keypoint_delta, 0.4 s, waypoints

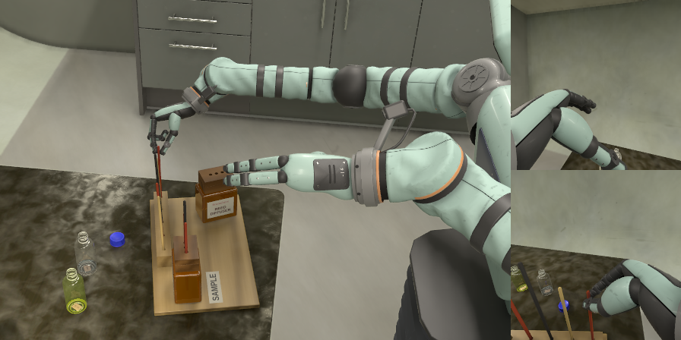R -172 920 1307, -16 72 -68, -98 -2 21, 0, tips 13 32 105, 13 47 106, 5 36 61. L 30 533 716, -59 54 60, 80 33 50, 81, tips 13 10 103, 18 -89 104, 3 -89 105. Camera 1843, 2 60 80, 100 -3 0

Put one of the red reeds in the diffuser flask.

R500479500t500501500i500498499m500500500 L500500500500500499500500500
